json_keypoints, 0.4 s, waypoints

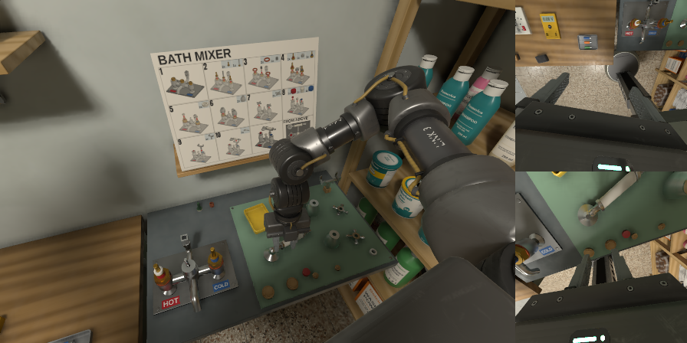R 399 -265 149, -9 3 -100, -30 -95 0, 37. L 400 271 531, 0 0 -100, -39 -92 0, 110. Base. Head -27 43. Camera 124 -37 766, 65 -33 -69, -46 -89 0
{"right": {"points": [410.3, -268.7, 268.6, 407.7, -237.6, 149.2, 390.3, -292.2, 149.1]}, "left": {"points": [399.9, 271.6, 650.9, 374.4, 211.4, 531.1, 425.3, 331.0, 530.7]}, "base": [0.0, 0.0, 0.000], "head": [-0.476, 0.757]}

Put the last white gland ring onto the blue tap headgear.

{"right": {"points": [372.5, -407.0, 236.3, 361.3, -375.7, 117.5, 350.1, -431.9, 117.6]}, "left": {"points": [399.9, 270.9, 651.2, 374.4, 210.8, 531.3, 425.3, 330.5, 531.0]}, "base": [0.2, 0.0, 0.000], "head": [-0.474, 0.758]}
